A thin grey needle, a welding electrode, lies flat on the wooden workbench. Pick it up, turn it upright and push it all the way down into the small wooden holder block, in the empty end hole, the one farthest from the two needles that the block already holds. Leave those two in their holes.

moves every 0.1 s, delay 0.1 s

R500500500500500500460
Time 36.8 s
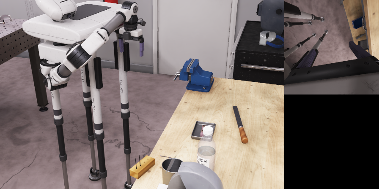C527 R483671700500600499584500446110e427649640

R501501496500502499460
R504503489501505498460
R508506475501509496500
R512510459502511495460
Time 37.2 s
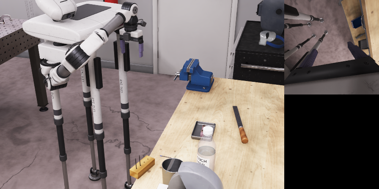C527 R484672695502600500580498441086e424650637

R514512449502513494500
R514513446502513493500
R514513447501513493500
R514513447501513494500
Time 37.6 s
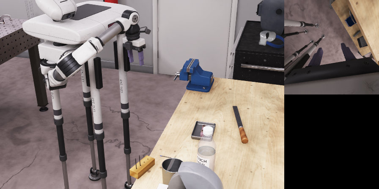C527 R491677675512599502568493427060e416656627

R515513447502513494500
R515513447502513494500e486517485
R515514447502513494500
R514514447501513493500
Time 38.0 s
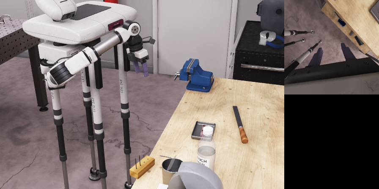C527 R497683653520598502553491415060e410663621

R514514446501513493500
R514514447502513494500
R515515447502513494500
R514515447501513494500
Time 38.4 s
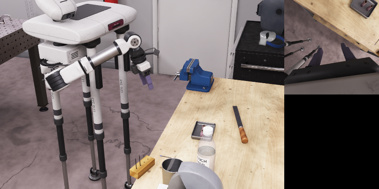C527 R504689632528596501535490407060e406668617

R514515447501513493500
R514515447501513493500
R514516447502514493500
R514516447502514494500
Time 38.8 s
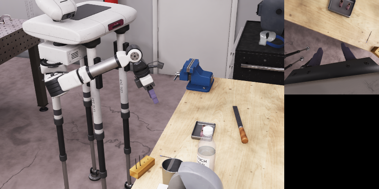C527 R511696608538592497514491401060e405674615

R514516447501513494500
R515517448501513494500
R514517448501513493500
R514518448501513493500
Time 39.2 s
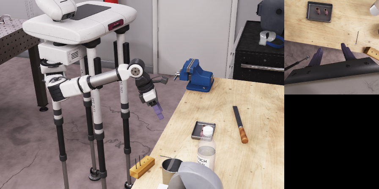C527 R517702589544590492497493400060e409679614

R515519449502513493500
R516521450502513494500
R515521453501513494500
R513520459501513494500
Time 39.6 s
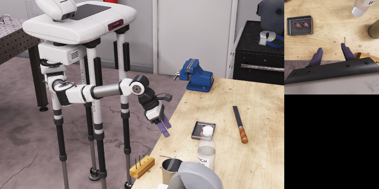C527 R523710568549586487479497402060e417684616

R511517470501512494500
R508512481501509495500
R505507491500505497500
hold
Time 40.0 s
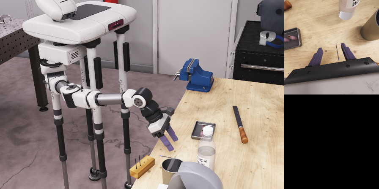C527 R527716559552583482467500406060e422688617

R502500500
hold
hold
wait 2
R500504498500500500460
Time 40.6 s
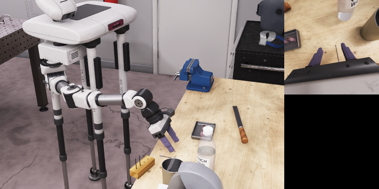C527 R527716559553583481466500406060e422688618

R501509496500501500460
R501517493500501500460
R502521492500500500500
R501522492500500500466
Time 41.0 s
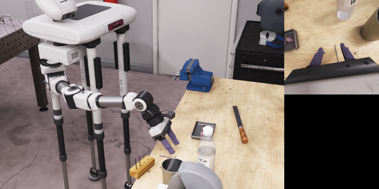C527 R528720557552583481466500406042e424691618

R501519495
R500513497
R500508499
hold
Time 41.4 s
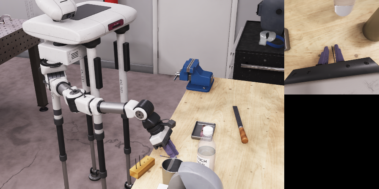C527 R528727556552583481466500406015e424694618

hold
R500502500500500500485
hold
hold
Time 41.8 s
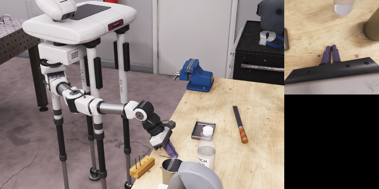C527 R528727556553583481466500406001e424694618

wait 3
R499498499
R499493499500500500500
R499486498498500496500
R498481499496500491500
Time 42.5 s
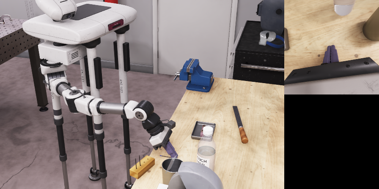C527 R528726555553583481466500406001e423693617

R495480497494501486500e460509483
R494480497493501483500
R492479497492501482500
R490480498491501481500
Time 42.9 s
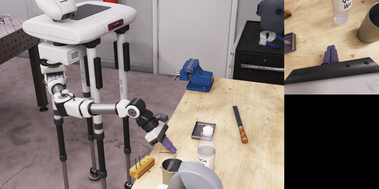C527 R526718554568568474465499407001e406697610

R489481498491501481500
R488483498492500482500
R487484497492500482500
R486485497492501482500
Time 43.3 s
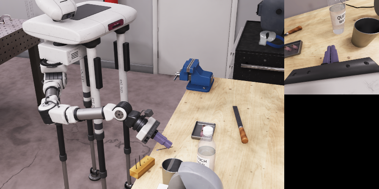C527 R521710553583545466463498407001e390704607

R485486497492501481500
R484486497492500481500
R482488497492500482500
R482488497492501482500
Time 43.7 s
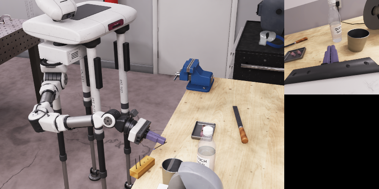C527 R515704552591518462462498408001e380716608

R482490497491501482500
R482491497491501481500
R481492496492501481500
R481494496492501482500
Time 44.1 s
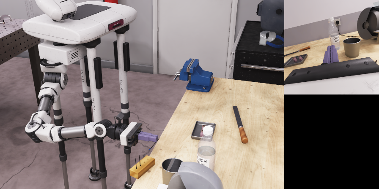C527 R508700551591490460460498408001e376732612

R481497495491501482500
R482501494491501482500
R487504494492501482500
R492505495492501482500
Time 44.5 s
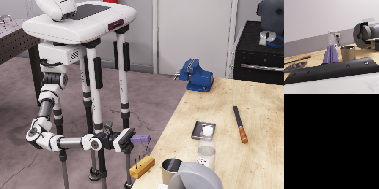C527 R500699548585463462458499409001e375741616

R497504497493501485500
R499503498495501489500
hold
hold
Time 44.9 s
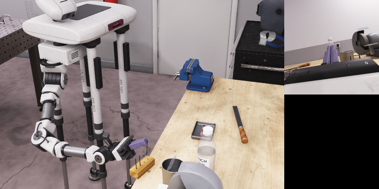C527 R499700547575444465457500410001e380744617

hold
hold
R501501500
R501503501
R501506501
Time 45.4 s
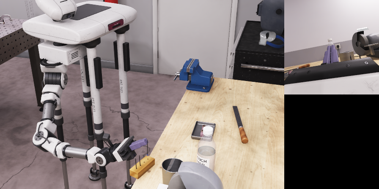C527 R499701547575444464457500410001e380745617

R501507500
R501508500
R500509500
R500509500
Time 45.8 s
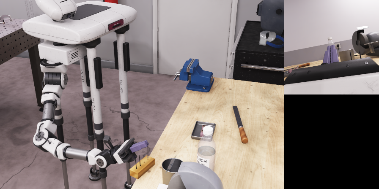C527 R500704547575444465457500410001e381745618

R500508500
R500508500
R500509500
R500510500e502505502
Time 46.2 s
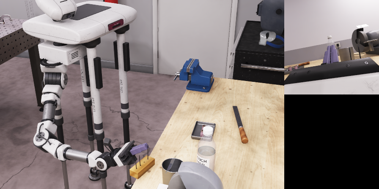C527 R499707547575444465457500410001e381746618

R500511500e502506503
R500511500
R500510500
R500508500
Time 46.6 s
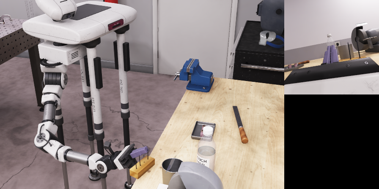C527 R499710547575444465457500410001e381748619

hold
R501507499
hold
hold
R501504499
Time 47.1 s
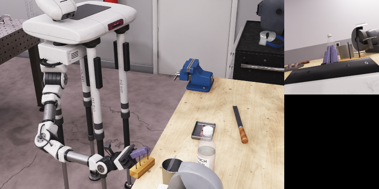C527 R499710547574443465457500410001e382748619

R501502499501500501511
hold
R500502500
hold
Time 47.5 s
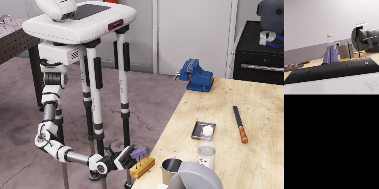C527 R499711547575444465457500410012e382748619

hold
R500499500
R500499500
R498496501
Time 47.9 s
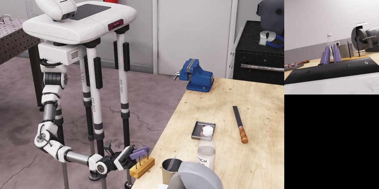C527 R499711547575444465457500410012e381748619

R495493503
R489487505
R485483507500500500540
R483479508500500500540
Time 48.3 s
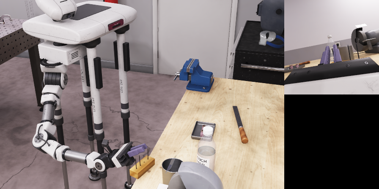C527 R495705549575444464457500410012e377749620

R484479509500499500540
R486482507500500500540
R489486505500500500527
R495493503
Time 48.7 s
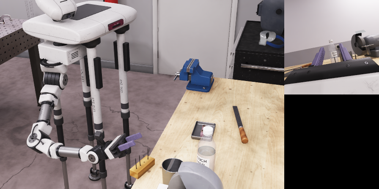C527 R490699552575444464457500410060e371749621

hold
hold
R500500500
hold
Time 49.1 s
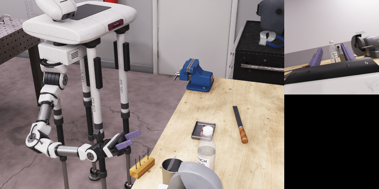C527 R489698552575444465457500410060e371749620

hold
hold
hold
hold
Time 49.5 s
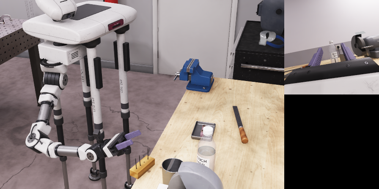C527 R489698552575444465457500409060e371749620

done
